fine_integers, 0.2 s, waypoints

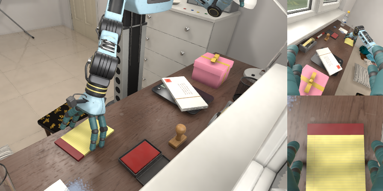R 462 -714 24, 8 -47 -88, -98 -17 1, 112, tips 19 -64 131, 19 65 130, -19 65 130, -19 -65 130. L 490 2 378, 28 -90 -33, -85 -39 36, 112, tips 19 66 131, 19 -66 131, -19 -66 131, -19 66 131. Camera 864 -903 485, -54 61 -58, 71 70 7
46218,-71420,2403,21260,-17780,5263,11170,1858,-6413,13065,1857,6485,13050,-1857,6533,13024,-1857,-6536,13018,48994,151,37838,18436,-8690,9781,11170,1857,6612,13103,1857,-6616,13100,-1857,-6616,13100,-1857,6615,13100

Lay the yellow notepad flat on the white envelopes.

46198,-71478,1881,21248,-17763,5327,10009,1858,-5708,13096,1857,5885,13150,-1857,5805,13086,-1857,-5807,13080,48978,142,37865,18422,-8688,9790,11170,1857,6612,13103,1857,-6616,13100,-1857,-6616,13100,-1857,6616,13100
